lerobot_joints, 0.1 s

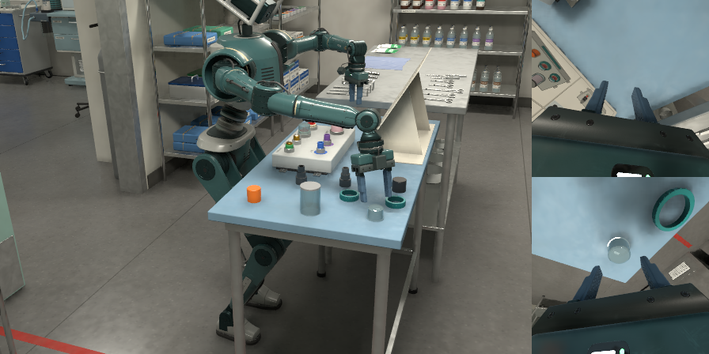R joints 88 46 -97 48 -97 73 -130, 616 -484 69, 18 -18 -97, 71 71 0, 68. L joints 91 77 -89 124 -89 91 -88, 360 318 114, 0 -1 -100, -71 71 -1, 43. Torso joints 377. Base. Camera 886 -1916 728, -36 85 -38, 93 38 -3
{"right_j1.pos": 88.5, "right_j2.pos": 46.0, "right_j3.pos": -96.9, "right_j4.pos": 48.3, "right_j5.pos": -96.7, "right_j6.pos": 73.3, "right_j7.pos": -130.4, "right_grip.pos": 62, "left_j1.pos": 90.6, "left_j2.pos": 76.6, "left_j3.pos": -88.6, "left_j4.pos": 123.8, "left_j5.pos": -88.6, "left_j6.pos": 91.1, "left_j7.pos": -87.9, "left_grip.pos": 39, "t1.pos": 377.3, "forward.pos": 0.0, "left.pos": 0.0, "turn_left.pos": 0.0}

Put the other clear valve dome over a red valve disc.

{"right_j1.pos": 88.2, "right_j2.pos": 45.9, "right_j3.pos": -96.9, "right_j4.pos": 48.2, "right_j5.pos": -96.7, "right_j6.pos": 73.0, "right_j7.pos": -130.4, "right_grip.pos": 62, "left_j1.pos": 90.6, "left_j2.pos": 76.6, "left_j3.pos": -88.6, "left_j4.pos": 123.8, "left_j5.pos": -88.6, "left_j6.pos": 91.1, "left_j7.pos": -87.9, "left_grip.pos": 39, "t1.pos": 377.2, "forward.pos": 0.0, "left.pos": 0.0, "turn_left.pos": 0.0}
